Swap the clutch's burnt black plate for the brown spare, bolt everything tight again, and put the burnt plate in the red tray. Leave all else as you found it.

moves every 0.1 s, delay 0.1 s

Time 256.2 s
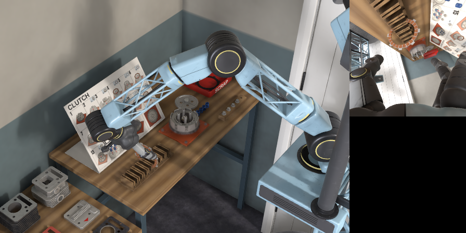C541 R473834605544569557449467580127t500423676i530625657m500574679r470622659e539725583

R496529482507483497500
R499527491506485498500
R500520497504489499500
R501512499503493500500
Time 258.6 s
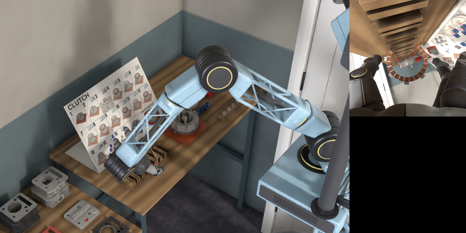C541 R475858611526559576426462555136t500419676i530625657m500579679r470622659e533732576

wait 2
Rt500505500m500498500r500502498
Rt500506500m500497500
hold
Rm500497500r500503497
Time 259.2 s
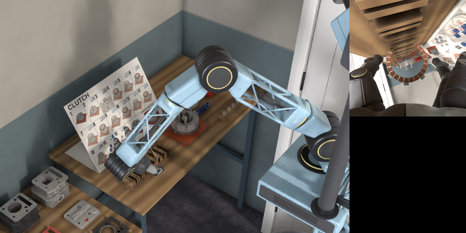C541 R475858611526559576426462555133t500421676i530625657m500578679r470622659e533732576

Rm500497500
Rt500501500m500497500
Rt500502500m500497500
Rt500503500m500497500
Rt500503500m500497500
Rt500503500m500497500
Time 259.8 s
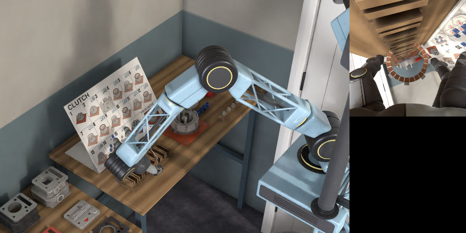C541 R475858611526559576426462555122t500426676i530625657m500572679r470621660e533732576

Rm500496500
Rt500499500m500498500
Rt500503501i500497503m500494501r500501499
Ri500492507m500494501r500496503
